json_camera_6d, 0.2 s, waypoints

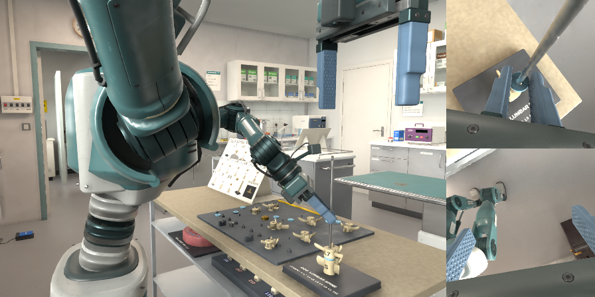R 155 -58 350, 1 100 10, 31 9 -95, 110. L 244 154 713, 69 72 -11, -25 9 -96, 20. Base. Camera 1233, -1 -100 -10
{"right": {"position": [0.155, -0.058, 0.350], "rotation": [0.950, -0.038, 0.309, 0.311, 0.092, -0.946], "gripper": 0.110}, "left": {"position": [0.244, 0.154, 0.713], "rotation": [0.681, -0.689, -0.246, -0.252, 0.094, -0.963], "gripper": 0.020}, "base": [0.000, 0.000, 0.000]}

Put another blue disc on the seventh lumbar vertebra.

{"right": {"position": [0.155, -0.058, 0.350], "rotation": [0.950, -0.038, 0.309, 0.311, 0.092, -0.946], "gripper": 0.110}, "left": {"position": [0.244, 0.193, 0.717], "rotation": [0.681, -0.690, -0.245, -0.252, 0.094, -0.963], "gripper": 0.017}, "base": [0.000, 0.000, 0.000]}
